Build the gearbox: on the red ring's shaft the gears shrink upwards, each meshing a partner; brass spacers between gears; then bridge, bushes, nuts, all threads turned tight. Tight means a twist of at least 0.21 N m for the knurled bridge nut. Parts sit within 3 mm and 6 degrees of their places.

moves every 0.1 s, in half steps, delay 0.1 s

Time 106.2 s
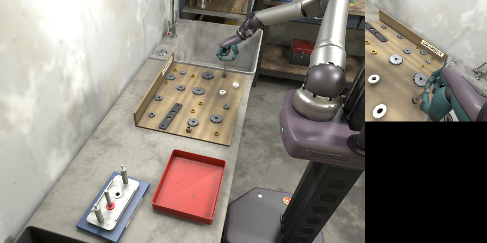C543 R555685561497598483402500519001t517534606i520557608m506544566r490540559l479540553e636591511

R500440498m500501497r500501498l500501498
R500436498
R500440498
R500450498m500501499r499501499l500501499
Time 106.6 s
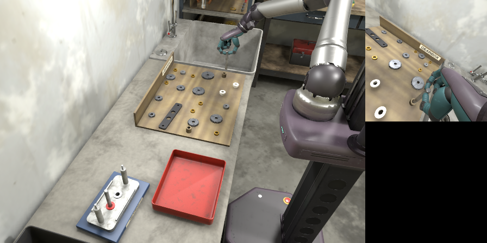C543 R554674561497598483402500519001t517534606i520557608m506545563r490541557l478541551e636585507

R500468498
hold
R502496498
hold
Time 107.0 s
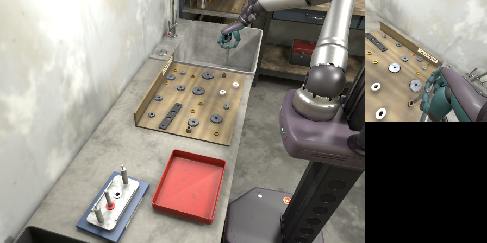C543 R554669561497598483402500519002t517534606i520557608m506545562r490542556l478542551e636583506

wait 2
R495480486
R486462475
R473446454
R462446434500498502500
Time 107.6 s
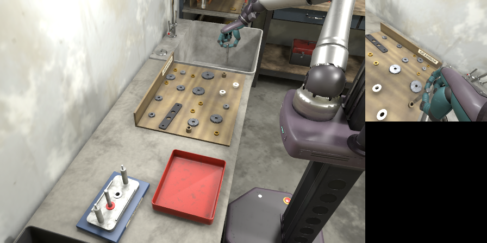C543 R553665558497598483402500519002t517534606i520557608m506545562r490542556l478542551e635579503

R448448413500494502500
R441452402500492502500e490452463
R437456394500492500500e484452463
R435460390500492500500
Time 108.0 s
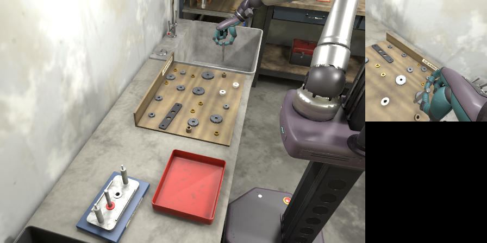C543 R544656543497598483401499515002t517534606i520557608m506545562r490542556l478542551e633570496

R435464388500492502500
R433468388500492502500
R433470388500492502500t502506497i501491494r500501500
R433472388500492502500
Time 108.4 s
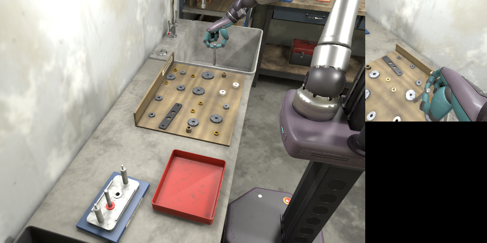C543 R531650523497599483401499511002t518534606i520557608m506545562r490542556l478542551e628562490

R434474386498492502500
R434478386498492500500
R433480388500492500500
R433482388500492502500
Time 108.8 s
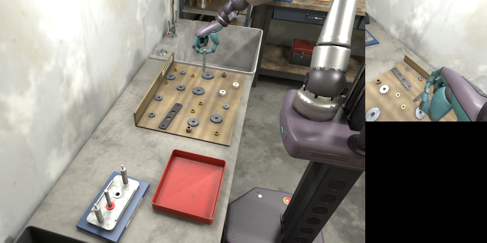C543 R519646503498598482400499505002t519534606i520556608m506545562r490543556l478542550e620556483

R434484386500492502500
R434484386500492502500
R432486386500492502500
R433486388498492502500
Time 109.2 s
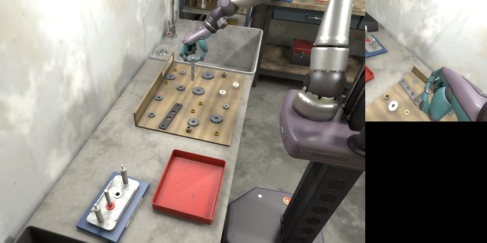C543 R507643482498598483400498500002t519534606i520556608m506545562r490543556l478542550e610552478

R433488388498492502500
R433490388500492502500
R434494386500492502500
R434496386500492502500
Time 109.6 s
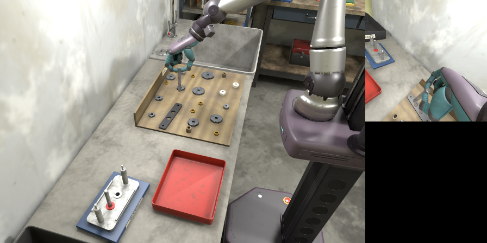C543 R494641462498598482400497495002t519534606i520556608m506545562r490543556l478542550e598550472

R435498388500492502500
R435500388500492502500
R435502388500492502500
R434504386500490502500
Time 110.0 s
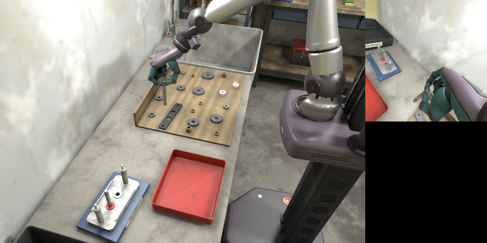C543 R481642441499598482401497490002t519534606i520556608m506545562r490543556l478542550e585551465

R434508386500492502500
R435510388500492502500
R435516388500492504500
R435520390500492504500
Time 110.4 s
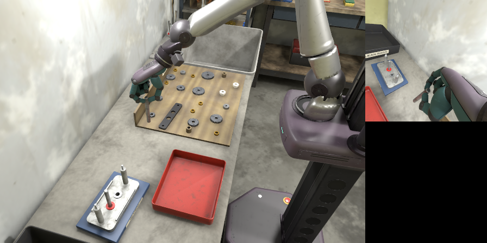C543 R469643420499598482401496485002t519534606i520556608m506545562r490543556l478542550e570554457

R437526390500492502500
R437532392500492502500e418548447
R439542396500492502500
R441552402498494502500
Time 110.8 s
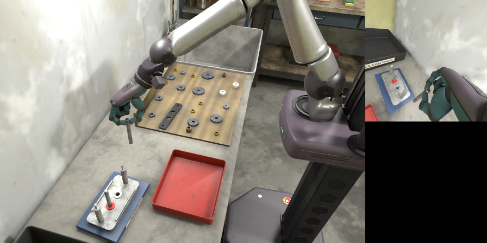C543 R457649400499598482402496479002t519534606i520556608m506545562r490543556l478542550e556562447

R450562415498494502500
R459570428
R473572452
R482566467500500502500
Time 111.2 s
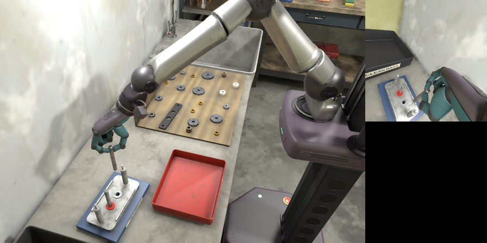C543 R447661385500598482403495476002t519534606i520556608m506545562r490543556l478542550e544573438

R491556485
R497544492
R500526498
hold
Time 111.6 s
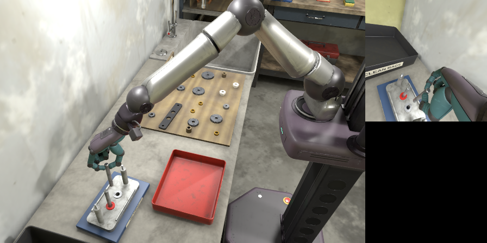C543 R445671381499598482403495476002t519534606i520556608m506545562r490543556l478542550e540578435

hold
hold
Rt500506498
hold
R504496504
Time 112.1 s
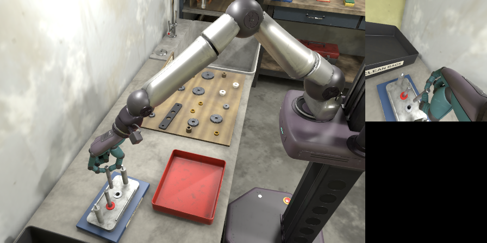C543 R445672381499598482403495476002t519534606i520556608m506545562r490543556l478542550e540578434

R506496506
hold
hold
R502496502
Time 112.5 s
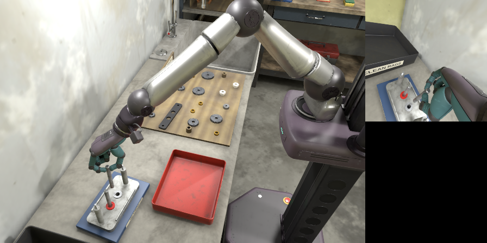C543 R446672382499598482403495476002t519534606i520556608m506545562r490543556l478542550e540577435

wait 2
R514518501
R524536500
R522542499
R512532499
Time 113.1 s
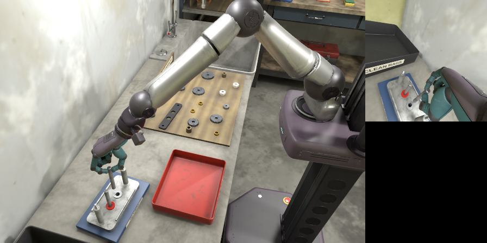C543 R448676381499598482403495476002t519534606i520556608m506545562r490543556l478542550e540578434

R504522502
R502516502
R502512502
R502510502
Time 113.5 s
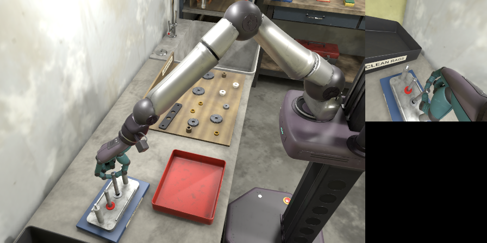C543 R448681381499598482403495476002t518534606i520556608m506545562r490543556l478542550e539580433

R502508502
R502508502
R502510500
R502512500
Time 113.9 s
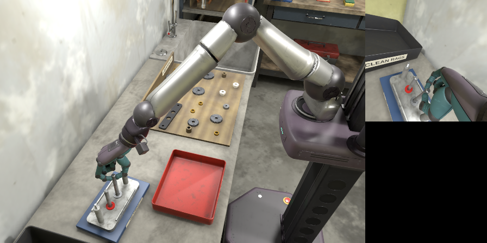C543 R448683381499598482403495476002t518534606i520556608m506545562r490543556l478542550e538581432

R502512500
R502512500
R504510500
R504506502
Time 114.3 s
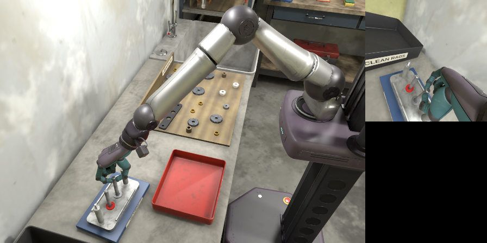C543 R448685381499598482403495476002t518534606i520556608m506545562r490543556l478542550e537582432

hold
R502498502
hold
hold
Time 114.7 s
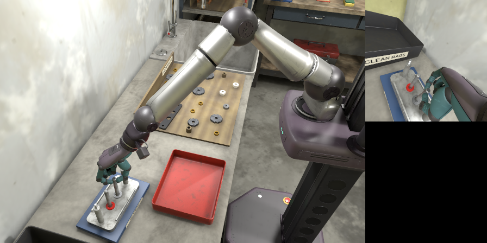C543 R448686381499598482403495476002t518534606i520556608m506545562r490543556l478542550e537582432

Rt500503499i500496498
Rt501500500i500499500
R502496502t500498500i500502500
Rt500495501i500504500
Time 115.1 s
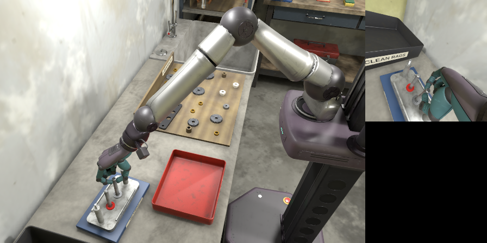C543 R448686381499598482403495476003t519533607i519557609m506545562r490543556l478542550e537582432

R502490502t499491500i499510499m500499503r500499502l500499501
R502482502t499494499m500499506r500500504l501498505
R504468502t499499499i498505499r500499504l500499504
R504454502m500500506r500497504l501498504
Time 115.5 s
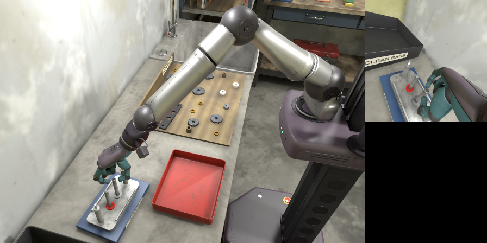C543 R448684381499598482403495476015t518526606i519566608m506544567r490542559l478540554e538581432

R502440502i499500500m500500505r500498504l501499504
R502434502m500499505r500499505l501499504
R502450502
hold
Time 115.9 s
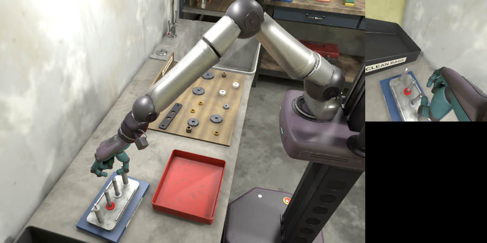C543 R448674381499598482403494476013t518527606i517567608m506543573r490540565l479539558e542576434

hold
hold
R502498502l500500501
hold
